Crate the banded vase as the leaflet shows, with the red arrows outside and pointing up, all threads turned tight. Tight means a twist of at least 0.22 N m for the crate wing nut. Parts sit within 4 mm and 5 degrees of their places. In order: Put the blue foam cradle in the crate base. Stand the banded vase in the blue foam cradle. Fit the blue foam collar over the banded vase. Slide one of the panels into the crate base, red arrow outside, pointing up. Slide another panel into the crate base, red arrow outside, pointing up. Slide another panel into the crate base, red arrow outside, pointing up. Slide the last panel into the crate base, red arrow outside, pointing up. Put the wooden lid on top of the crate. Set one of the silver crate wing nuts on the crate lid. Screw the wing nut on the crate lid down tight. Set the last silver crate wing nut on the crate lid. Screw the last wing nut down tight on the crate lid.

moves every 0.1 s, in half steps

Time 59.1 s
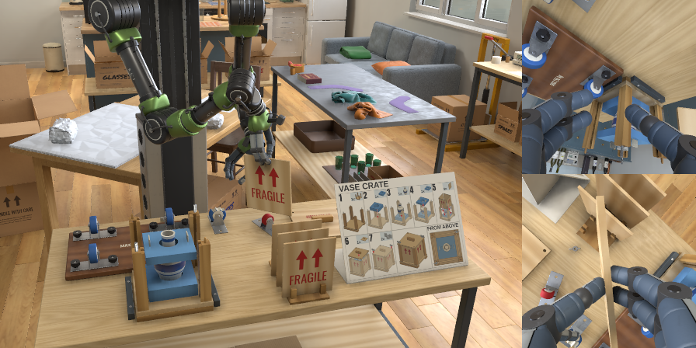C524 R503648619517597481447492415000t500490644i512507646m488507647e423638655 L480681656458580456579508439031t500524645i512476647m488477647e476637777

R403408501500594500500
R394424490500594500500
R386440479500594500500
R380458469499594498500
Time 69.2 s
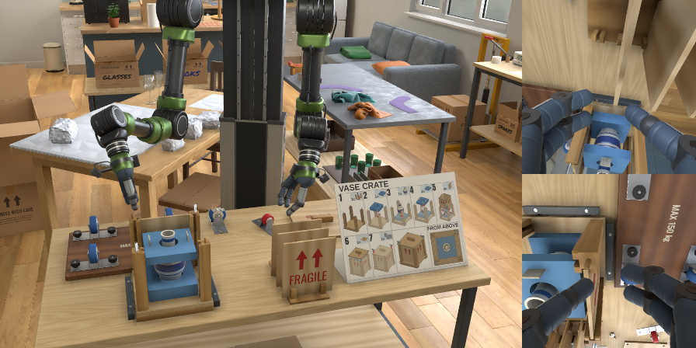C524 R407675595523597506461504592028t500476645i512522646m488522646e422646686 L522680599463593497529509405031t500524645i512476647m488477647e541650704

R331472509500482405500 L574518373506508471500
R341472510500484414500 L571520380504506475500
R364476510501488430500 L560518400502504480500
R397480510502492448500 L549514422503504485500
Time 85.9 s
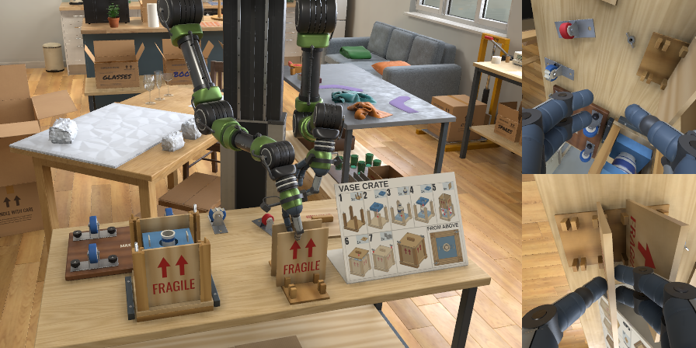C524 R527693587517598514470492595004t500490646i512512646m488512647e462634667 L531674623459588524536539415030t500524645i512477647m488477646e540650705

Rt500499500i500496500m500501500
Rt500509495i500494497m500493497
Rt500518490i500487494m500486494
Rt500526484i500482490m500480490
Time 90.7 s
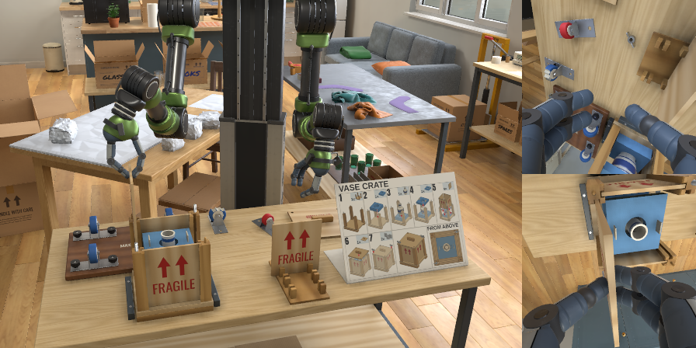C524 R415644576517596476595490529000t500493644i512510646m488510646e427638665 L531674623459588524536539415030t500524645i512477647m488477646e540650705

R502512499503498501500
R502508499503500501500
R502504499503500501500
R501500502
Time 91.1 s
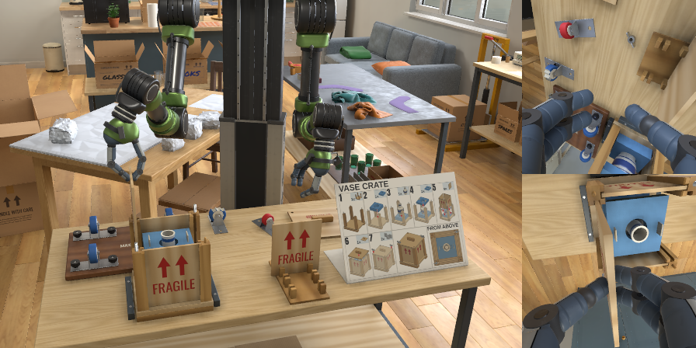C524 R415646575517596478595490530000t500493644i512510646m488510646e428638665 L531674623459588524536539415030t500524645i512477647m488477646e540650705

hold
hold
hold
R501518497503500501500
R504540491505500501500
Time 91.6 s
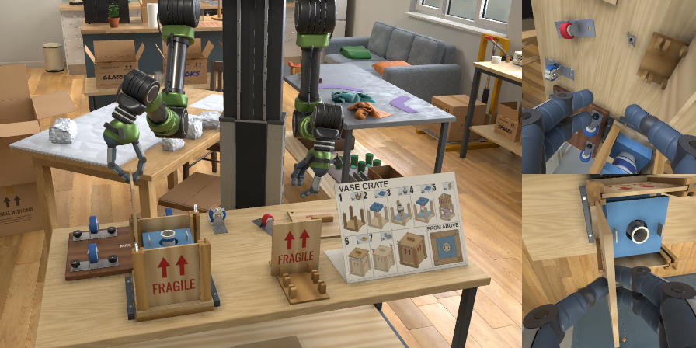C524 R415646575517596479595490530000t500493644i512510646m488510646e428638664 L531674623459588523536539415030t500524645i512477647m488477646e540650705

R504570491
R501594495
R500614500
R501624502
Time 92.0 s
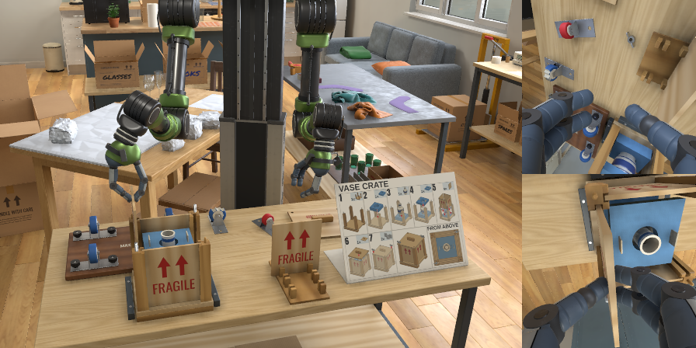C524 R415662573516597481595490530000t500493644i512510646m488510646e428640668 L531674623459588524536539415030t500524645i512477647m488477646e540650705

R500626504
R501622502
R501602502
R499578503
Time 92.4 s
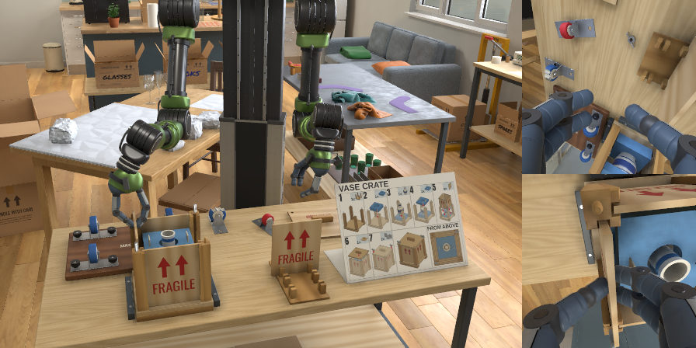C524 R416682573516597481595490530000t500493644i512510646m488510646e429642673 L531674623459588523536539415030t500524645i512477647m488477646e540650705

R499552503
R500536504
R500522504
hold
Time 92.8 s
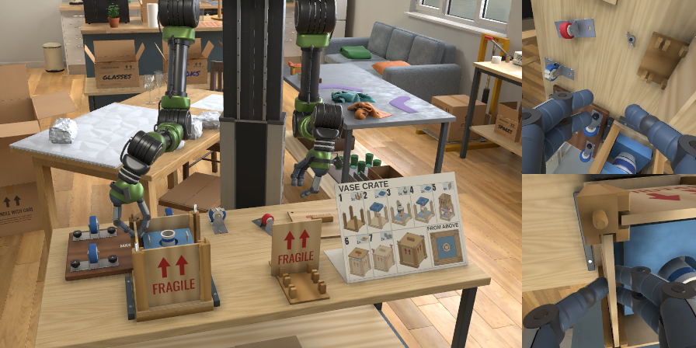C524 R416688573516597481595490530000t500493644i512510646m488510646e429643675 L531674623459588524536539415030t500524645i512477647m488477646e540650705

hold
Rt500521488i500481490m500480490
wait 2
Rt500511495i500490496m500490496 L501506490493502500500
R499496503t500501500i500500501m500500501 L504514475487504501500
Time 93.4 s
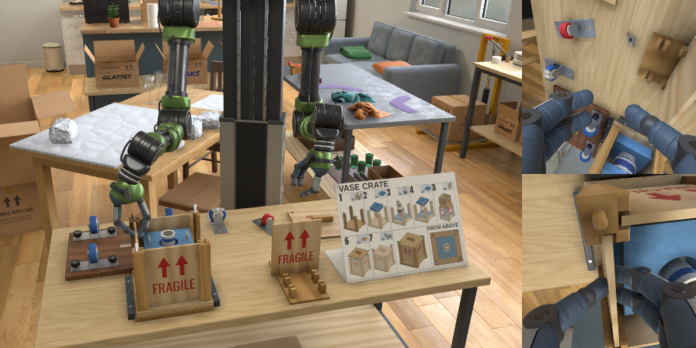C524 R416688573516597481595490530000t500493644i512510645m488510646e429643675 L531674623459588523536539415030t500524645i512477647m488477646e540650705

R499478503t500499500i500502500m500502500 L507526457475508501500
R495458503t500497500i500503500m500503500 L508534439466512501500
R465442507496492500500t500497499i500503499m500503499 L511540431457514502500
R427442515491482496500 L512542430455514503500
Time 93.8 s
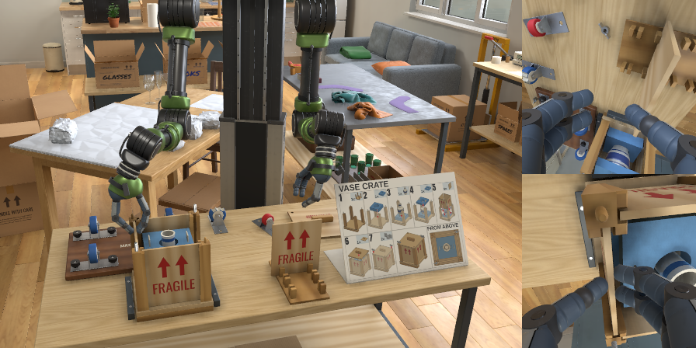C524 R414683573516597480595490530006t500490645i512514646m488513646e428643675 L533679613460591511530525408030t500524645i512477647m488477646e540650705

R387460525485466490500m500501500 L509536441462512502500
R364478529480454486500t500496500 L506528455472508503500
R353492531476446484500t500496501i500500501 L503516473
R357498529476446484500t500496501 L501508486491502501500
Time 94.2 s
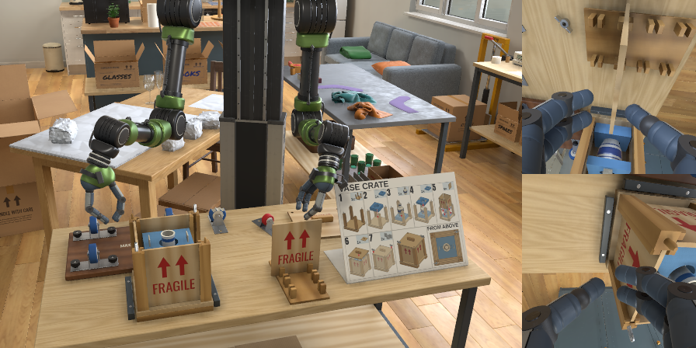C524 R398678576526594478587488548010t500487644i512514646m488514646e421644679 L534684605459591498525509404030t500524645i512477647m488477646e539649706

R378500525480456486500i500500501m500501500 L501502495
R407500520487468489500
R444498512491482493500
hold
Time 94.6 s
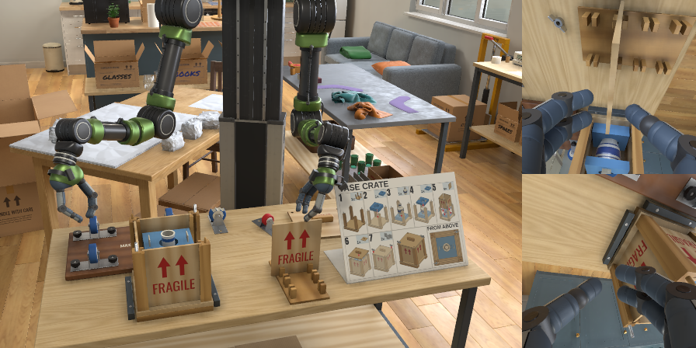C524 R378678580540589476571487569013t500484645i512515647m488515646e412643678 L534685603459591496524507403030t500524645i512477647m488477646e539649706

hold
hold
hold
hold
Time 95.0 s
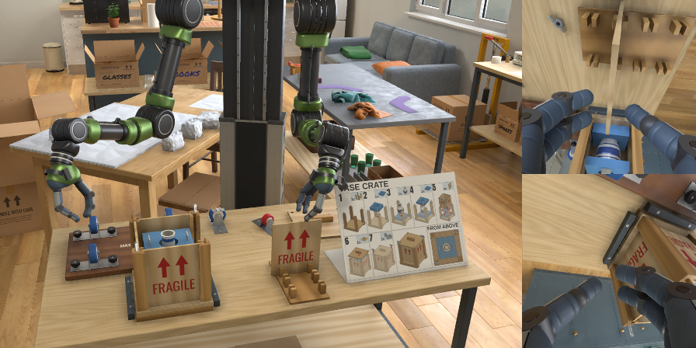C524 R377678580540588476570487570013t500484645i512515647m488515646e412642678 L534685604459591496525507403030t500524645i512477647m488477646e539649707

hold
hold
R504498502
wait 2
R504498502
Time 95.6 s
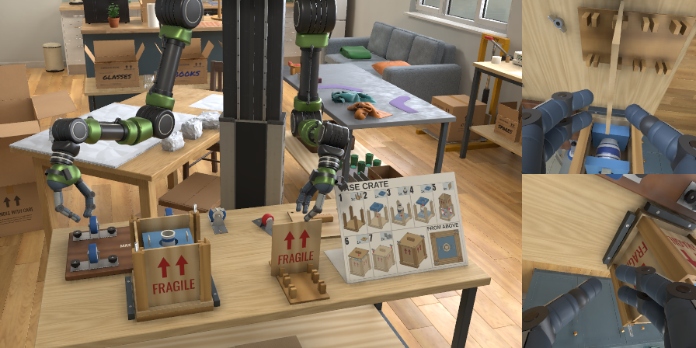C524 R378678580540588476570487570013t500484645i512515647m488515646e412642679 L534685604459591496525507403030t500524645i512477647m488477646e539649707

hold
hold
hold
L502514503t500495500i500506500m500504500
